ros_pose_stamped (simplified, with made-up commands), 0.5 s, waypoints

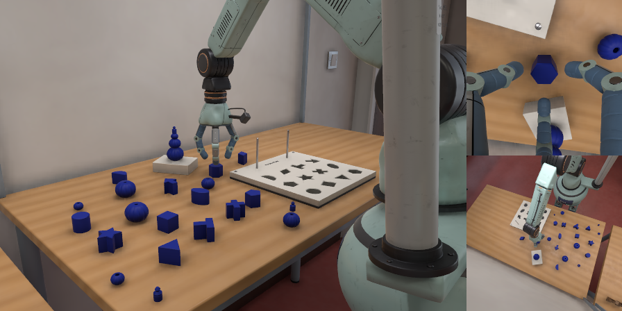R 526 -80 59, 0 0 -100, 25 97 0, 55, tips 0 -36 147, 31 18 146, -31 18 147. Base. Camera -219 616 365, 67 -69 -29, -72 -70 0
pose: {position: {x: 0.5262, y: -0.0802, z: 0.0586}, orientation: {x: -0.125, y: -0.992, z: -0.001, w: 0.002}}
gripper: {position: 0.0554}
thumb: {thumb_x: 0.0000, thumb_y: -0.0359, thumb_z: 0.1466}
index: {index_x: 0.0310, index_y: 0.0177, index_z: 0.1465}
middle: {middle_x: -0.0309, middle_y: 0.0176, middle_z: 0.1469}
base: {forward: 0.0000, left: 0.0000, turn_left: 0.000}

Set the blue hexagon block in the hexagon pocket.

pose: {position: {x: 0.5268, y: -0.0797, z: 0.0373}, orientation: {x: -0.130, y: -0.992, z: -0.001, w: 0.002}}
gripper: {position: 0.0359}
thumb: {thumb_x: 0.0000, thumb_y: -0.0255, thumb_z: 0.1465}
index: {index_x: 0.0232, index_y: 0.0137, index_z: 0.1465}
middle: {middle_x: -0.0209, middle_y: 0.0117, middle_z: 0.1469}
base: {forward: 0.0001, left: 0.0000, turn_left: 0.000}
